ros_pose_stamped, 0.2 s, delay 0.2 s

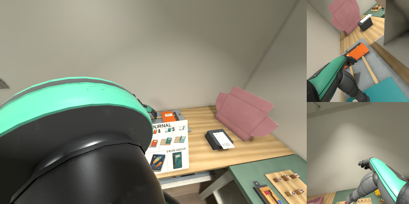R 379 -427 721, 67 43 -60, 67 -71 24, 96, tips 15 -12 123, 21 106 124, 4 106 125, -13 107 122, -28 104 102. L 299 560 99, 1 -4 -100, -92 39 -3, 96, tips 15 16 121, 21 -110 122, 4 -110 124, -12 -111 119, -28 -108 100. Base. Head 58 38. Camera 47 73 694, 42 67 -62, 85 -53 0
right_pose: {position: {x: 0.3789, y: -0.4267, z: 0.7207}, orientation: {x: -0.809, y: -0.379, z: -0.444, w: 0.060}}
right_gripper: {position: 0.0960}
right_thumb: {thumb_x: 0.0149, thumb_y: -0.0120, thumb_z: 0.1231}
right_index: {index_x: 0.0211, index_y: 0.1056, index_z: 0.1242}
right_middle: {middle_x: 0.0039, middle_y: 0.1063, middle_z: 0.1253}
right_ring: {ring_x: -0.0125, ring_y: 0.1067, ring_z: 0.1216}
right_little: {little_x: -0.0281, little_y: 0.1044, little_z: 0.1022}
left_pose: {position: {x: 0.2990, y: 0.5596, z: 0.0994}, orientation: {x: 0.551, y: -0.834, z: 0.019, w: 0.006}}
left_gripper: {position: 0.0960}
left_thumb: {thumb_x: 0.0152, thumb_y: 0.0155, thumb_z: 0.1213}
left_index: {index_x: 0.0209, index_y: -0.1097, index_z: 0.1222}
left_middle: {middle_x: 0.0043, middle_y: -0.1103, middle_z: 0.1237}
left_ring: {ring_x: -0.0123, ring_y: -0.1108, ring_z: 0.1193}
left_little: {little_x: -0.0278, little_y: -0.1078, little_z: 0.0995}
base: {forward: 0.0000, left: 0.0000, turn_left: 0.000}
head: {pan: 1.011, tilt: 0.663}

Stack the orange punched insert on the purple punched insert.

right_pose: {position: {x: 0.3796, y: -0.4267, z: 0.7204}, orientation: {x: -0.810, y: -0.379, z: -0.444, w: 0.060}}
left_pose: {position: {x: 0.3724, y: 0.5070, z: 0.0711}, orientation: {x: 0.539, y: -0.840, z: 0.053, w: 0.015}}
left_thumb: {thumb_x: 0.0152, thumb_y: 0.0158, thumb_z: 0.1213}
left_middle: {middle_x: 0.0043, middle_y: -0.1103, middle_z: 0.1238}
left_ring: {ring_x: -0.0121, ring_y: -0.1112, ring_z: 0.1195}
base: {forward: 0.0001, left: -0.0001, turn_left: 0.000}
head: {pan: 1.009, tilt: 0.662}
